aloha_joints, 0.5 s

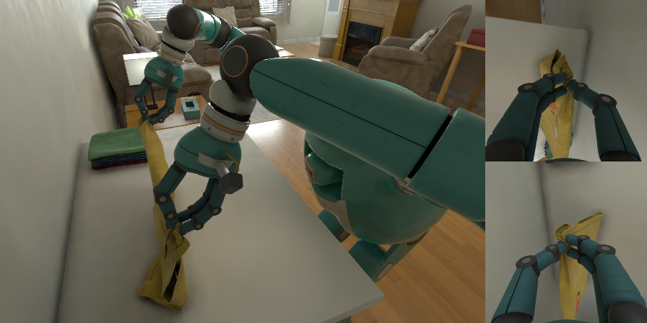R joints 143 75 -82 106 -85 88 61, 557 -181 251, 47 -1 -88, -88 -1 -47, 0, tips 0 -7 145, 12 6 146, -12 7 146. L joints 147 77 -87 105 -83 86 60, 558 195 252, 47 0 -88, 88 0 47, 0, tips 0 9 146, 12 -6 147, -12 -5 146. Torso joints 368. Base. Camera 582 508 555, -31 -77 -56, -93 37 0
[2.562, 1.342, -1.520, 1.840, -1.447, 1.500, 1.043, 0.00, 0.000, 0.009, 0.146, 0.012, -0.006, 0.147, -0.012, -0.005, 0.146, 2.504, 1.306, -1.434, 1.843, -1.477, 1.540, 1.073, 0.00, 0.000, -0.007, 0.145, 0.012, 0.006, 0.146, -0.012, 0.007, 0.146, 0.368, 0.000, 0.000, 0.000]

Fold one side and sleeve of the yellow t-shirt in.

[2.544, 1.365, -1.519, 1.900, -1.426, 1.500, 1.076, 0.00, 0.000, -0.016, 0.132, 0.012, 0.013, 0.137, -0.012, 0.012, 0.138, 2.501, 1.326, -1.453, 1.893, -1.444, 1.536, 1.099, 0.00, 0.000, 0.014, 0.133, 0.012, -0.010, 0.138, -0.012, -0.010, 0.138, 0.368, 0.000, 0.000, 0.000]
